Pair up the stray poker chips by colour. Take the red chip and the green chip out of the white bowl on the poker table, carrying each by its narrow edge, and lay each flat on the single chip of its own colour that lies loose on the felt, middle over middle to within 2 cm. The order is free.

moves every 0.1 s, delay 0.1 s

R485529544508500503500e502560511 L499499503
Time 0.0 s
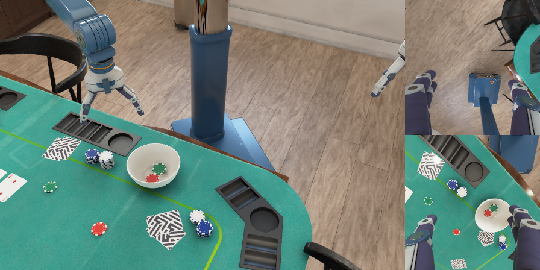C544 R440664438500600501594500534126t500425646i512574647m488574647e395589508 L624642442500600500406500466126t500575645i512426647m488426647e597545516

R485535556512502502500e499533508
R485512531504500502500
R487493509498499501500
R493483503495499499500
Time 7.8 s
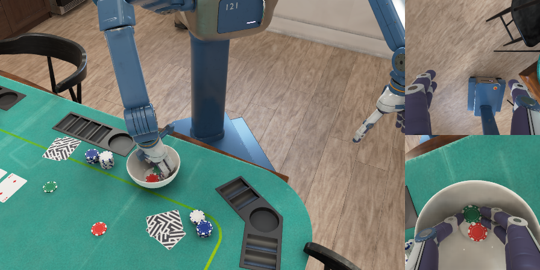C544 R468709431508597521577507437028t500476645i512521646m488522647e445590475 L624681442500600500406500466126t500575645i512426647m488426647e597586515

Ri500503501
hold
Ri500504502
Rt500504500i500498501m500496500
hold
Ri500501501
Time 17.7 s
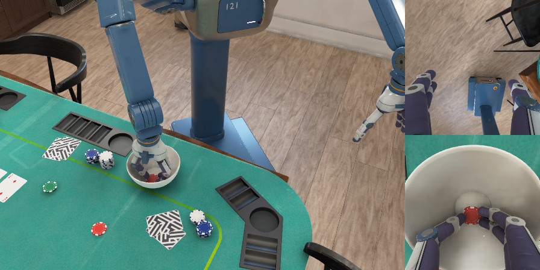C544 R465710424499600500598500480021t500480645i512518646m488518646e444588476 L624681442500600500406500466126t500575645i512426647m488426647e597586515

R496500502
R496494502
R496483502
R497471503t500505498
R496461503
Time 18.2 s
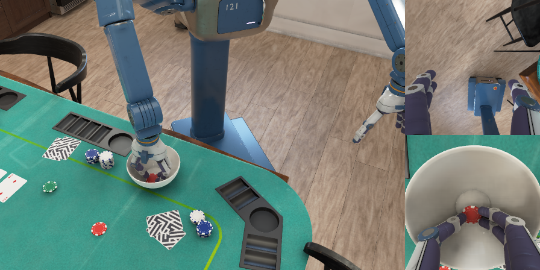C544 R465706423500600500598501479020t500481645i512518646m488519645e442585479 L624681442500600500406500466126t500575645i512426647m488426647e597586515

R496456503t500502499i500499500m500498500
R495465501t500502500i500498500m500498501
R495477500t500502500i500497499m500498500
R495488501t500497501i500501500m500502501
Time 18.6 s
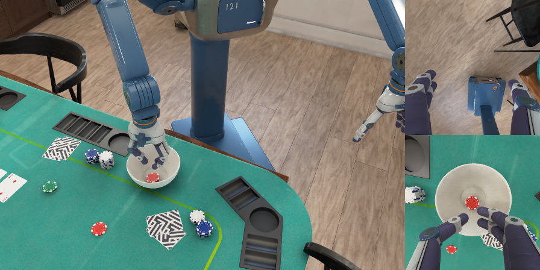C544 R464691423500600500598500479014t500484644i512516646m488516646e439579485 L624681442500600500406500466126t500575645i512426647m488426647e597586515

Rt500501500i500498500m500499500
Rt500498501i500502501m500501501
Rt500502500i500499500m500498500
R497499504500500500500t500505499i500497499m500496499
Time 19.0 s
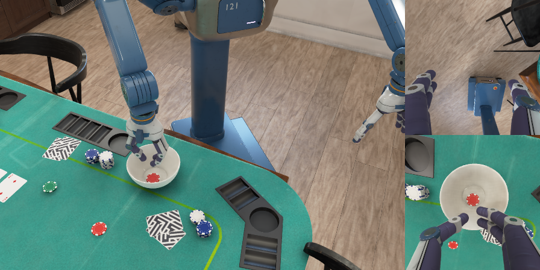C544 R464689422499600500598501479014t500484644i512515646m488516646e439579485 L624681442500600500406500466126t500575645i512426647m488426647e597586515

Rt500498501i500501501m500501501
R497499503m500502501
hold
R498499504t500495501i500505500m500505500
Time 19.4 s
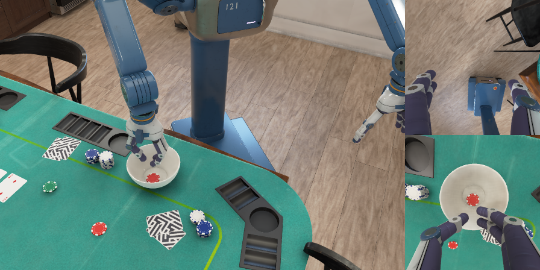C544 R464689422500600500598500480016t500483645i512516647m488516647e439579485 L624681442500600500406500466126t500575645i512426647m488426647e597586515

R498504505t500493500i500507500m500507500
R498512506
R499525507t500496500
R499535508
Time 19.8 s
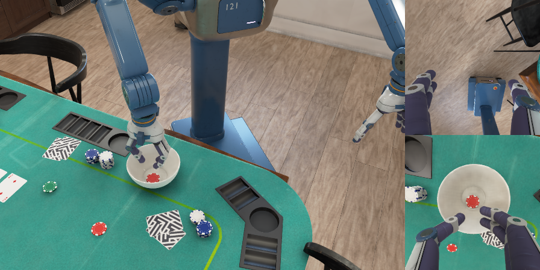C544 R464695423500600500598500480028t500477645i512522647m488522647e440581483 L624681442500600500406500466126t500575645i512426647m488426647e597586515

R499537507
R498532506
R498523505
R497514504
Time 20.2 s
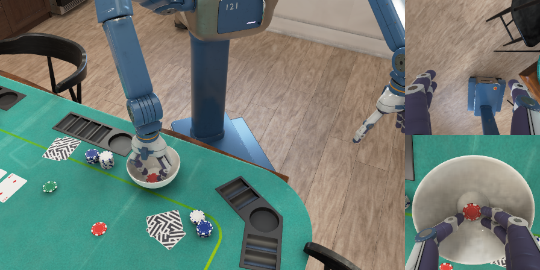C544 R465709424500600501598500480029t500476645i512523647m488523647e444587477 L624681442500600500406500466126t500575645i512426647m488426647e597586515

R497507503
R497503503
Rm500502501
Rm500503501
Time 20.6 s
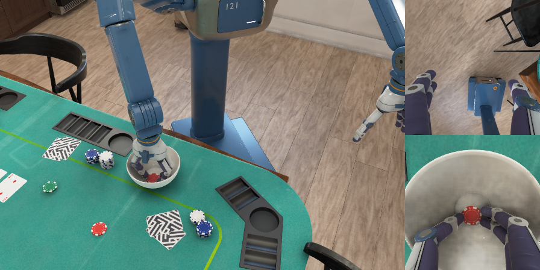C544 R465710425500600500598500480028t500476645i512522646m488521646e444588476 L624681442500600500406500466126t500575645i512426647m488426647e597586515

Rt500499501i500501501
Rm500504501
Rt500502501i500498501m500499501
Rt500504501i500496501m500497501
Rt500505500
Rt500506500i500495500m500496500
Rt500505498i500497499m500497499
Rt500508497i500495498m500494498
Ri500495498
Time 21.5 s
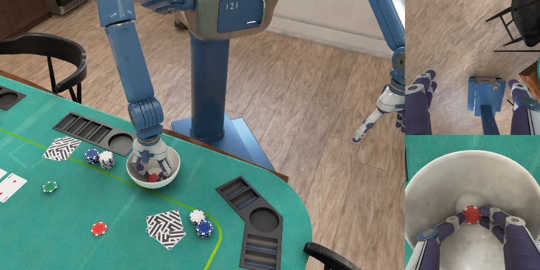C544 R465710424500600500598500480023t500479646i512519647m488520647e444588476 L624681442500600500406500466126t500575645i512426647m488426647e597586515

Rt500507498m500493498
Ri500495499
R496500503
R496495503
R496485503
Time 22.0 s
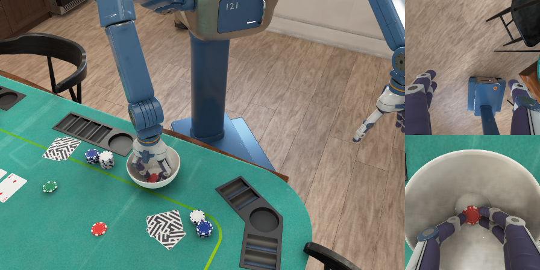C544 R465710424500600500598500480020t500481645i512518646m488519646e444588476 L624681442500600500406500466126t500575645i512426647m488426647e597586515

R496473503
R496462504
R496457503
R495463501
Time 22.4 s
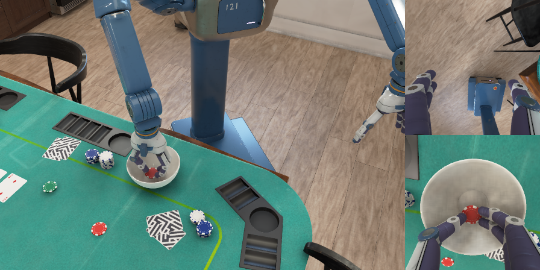C544 R465698424500600500598500480020t500481645i512518646m488518646e440581483 L624681442500600500406500466126t500575645i512426647m488426647e597586515

R495474500
R496485501500500500500
hold
hold
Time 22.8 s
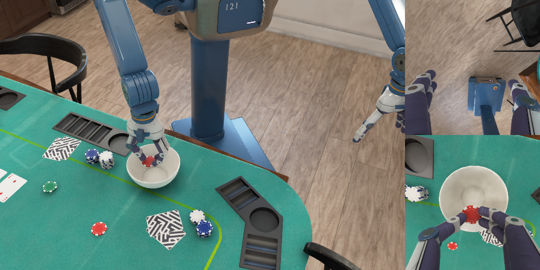C544 R464689423500600500598500480020t500481645i512518646m488518646e438579486 L624681442500600500406500466126t500575645i512426647m488426647e597586515

hold
R492498497499501501500
R485497489498501501500
R476496477495500501500
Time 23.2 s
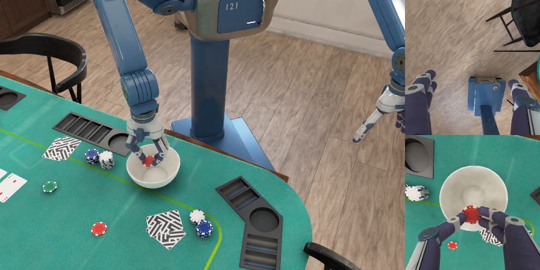C544 R463689421500600499598500480020t500481645i512518646m488518646e437579485 L624681442500600500406500466126t500575645i512426647m488426647e597586515

R469495468493500502500
R464496461491501502500
R463499460491501502500
R462505458490500503500
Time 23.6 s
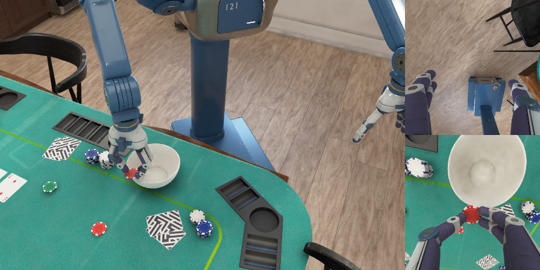C544 R451688406498599489598499479020t500481645i512518646m488518646e434585483 L624681442500600500406500466126t500575645i512426647m488426647e597586515

R464511460490500503500
R469523466492500502500
R475533474494500502500
R484536484495500502500
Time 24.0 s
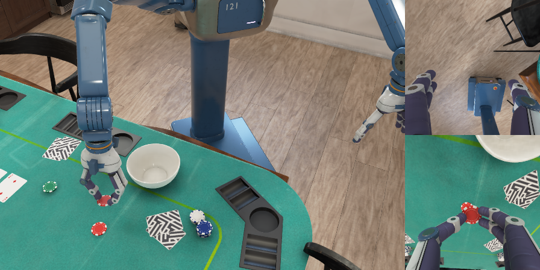C544 R437695389496597478598500480020t500481645i512518646m488518646e437597474 L624681442500600500406500466126t500575645i512426647m488426647e597586515

R491533493
R495525500
R497516503
R498507503
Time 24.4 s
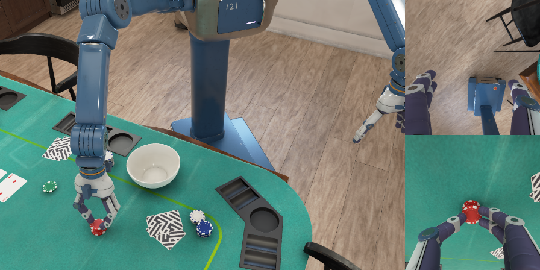C544 R434708384495597475598500480020t500481645i512518646m488518646e440605470 L624681442500600500406500466126t500575645i512426647m488426647e597586515

R498502504
hold
hold
hold
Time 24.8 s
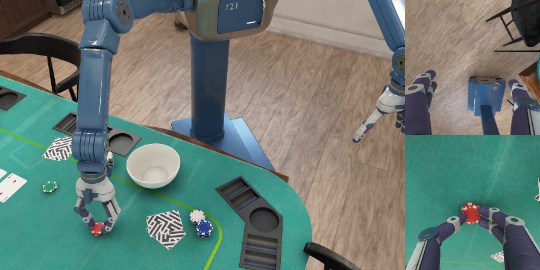C544 R434710384495597475598500480020t500481645i512518646m488518646e441606470 L624681442500600500406500466126t500575645i512426647m488426647e597586515

R497497505t500502499i500500499m500498499
R497493505t500494500i500507500m500507500
R497487505t500488500i500512500m500512500
R498477506t500487501i500512501m500513501
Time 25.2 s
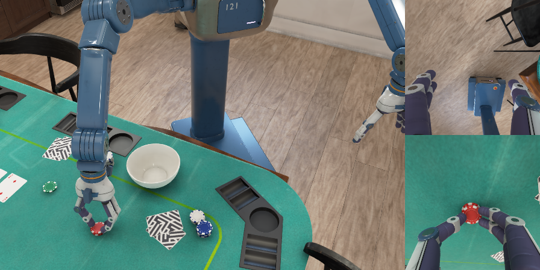C544 R434708384495597475598500480024t500479645i512521646m488520646e440605470 L624681442500600500406500466126t500575645i512426647m488426647e597586515

R498467508
R499457512i500504500m500504500
R500451516t500499500
R500454520
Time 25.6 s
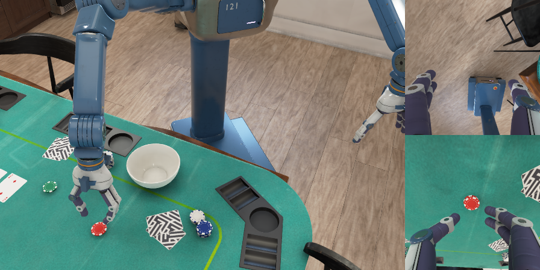C544 R435695386495596474598500480045t500468646i512530647m488531647e435594477 L624681442500600500406500466126t500575645i512426647m488426647e597586515

R500461521
R499475517501501500500
R498487510
hold
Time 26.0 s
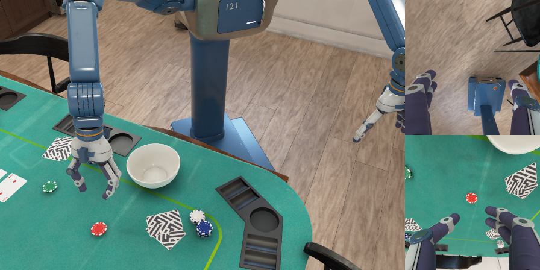C544 R436681392495596474598500480046t500468646i512531647m488531647e430588483 L624681442500600500406500466126t500575645i512426647m488426647e597586515

R498498505
hold
hold
hold
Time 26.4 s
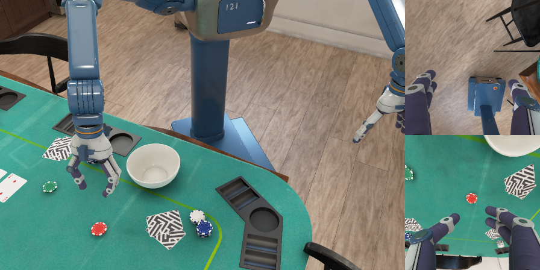C544 R436681392495597475598500480046t500468646i512531647m488531647e430588483 L624681442500600500406500466126t500575645i512426647m488426647e597586515

R497499505
hold
hold
hold
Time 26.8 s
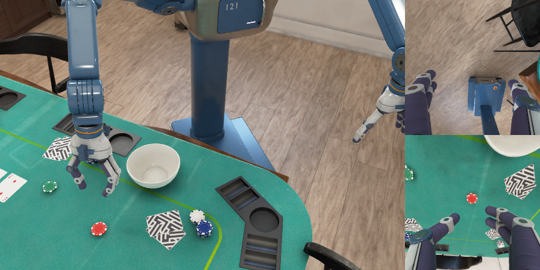C544 R436681392495597475598500480046t500468646i512531647m488531647e430588483 L624681442500600500406500466126t500575645i512426647m488426647e597586515

hold
hold
hold
hold
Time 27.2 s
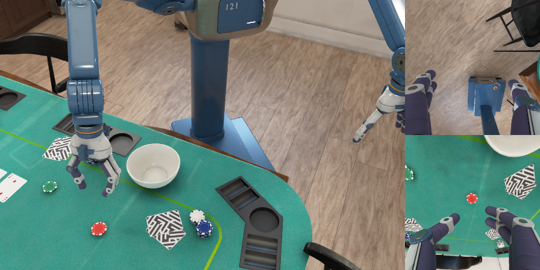C544 R436681392495597475598500480046t500468646i512531647m488531647e430588483 L624681442500600500406500466126t500575645i512426647m488426647e597586515

done
